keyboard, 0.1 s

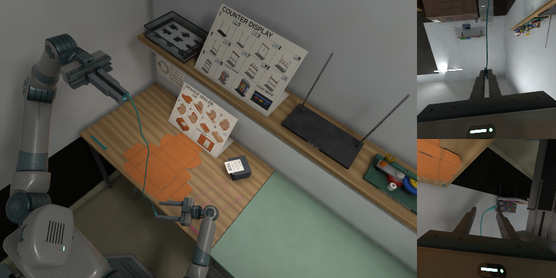R -94 1344 485, -96 25 12, -12 0 -99, 60. L -169 556 505, 77 1 -64, 64 7 77, 11. Base. Camera 2308, 9 82 57, 99 -11 0

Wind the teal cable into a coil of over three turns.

R> a15 f4 w2 L> x11
